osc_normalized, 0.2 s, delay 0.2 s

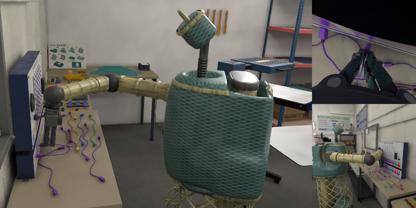R 728 97 60, 11 5 -99, 41 -91 0, 12. Base. Camera 46 1353 694, 14 -94 -30, -99 -16 5

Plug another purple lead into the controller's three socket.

[0.017, 0.013, -0.005, 0.000, 0.000, 0.000, 1.00, 0.000, 0.000, 0.000]
